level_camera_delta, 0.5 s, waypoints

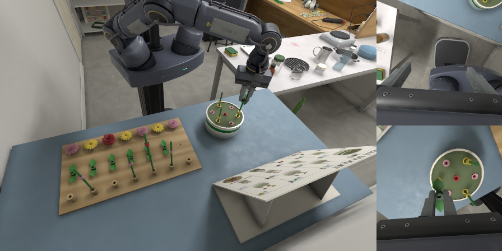R 239 452 527, -1 100 0, -98 -1 17, 14. L 193 281 840, 0 100 0, -81 0 -59, 110. Camera 632, 4 76 64, 100 -6 0

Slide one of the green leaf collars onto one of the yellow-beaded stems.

R501537500500500500486 L499500500500500500500
